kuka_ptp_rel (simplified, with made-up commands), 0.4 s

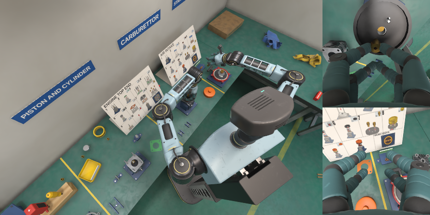R joints 71 78 -79 104 -120 40 -57, 602 -379 252, 74 7 -67, 9 -100 0, 32, tips 19 -24 131, 19 24 131, -19 24 131, -19 -24 131. L joints 77 -8 -83 64 -102 99 -63, 440 -89 192, -9 9 -99, -69 -72 0, 9, tips 19 11 130, 19 -14 130, -19 -5 130, -19 4 129. Torso joints 793. Base. Camera 56 337 1144, 38 -22 -90, -49 -87 0

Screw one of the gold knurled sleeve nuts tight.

R: PTP_REL {A1 0.01, A2 0.08, A3 0.02, A4 0.14, A5 -0.05, A6 0.04, A7 0.08}
R: GRIP(32.2)
L: PTP_REL {A1 -0.03, A2 0.05, A3 -0.03, A4 0.18, A5 0.07, A6 0.12, A7 0.19}
L: GRIP(0.0)
L: SET_thumb({thumb_x 1.2, thumb_y 31.1, thumb_z 19.1})
L: SET_index({index_x -1.0, index_y -46.9, index_z 41.0})
L: SET_middle({middle_x 0.0, middle_y -44.8, middle_z 39.8})
L: SET_ring({ring_x 0.0, ring_y 44.7, ring_z 39.8})
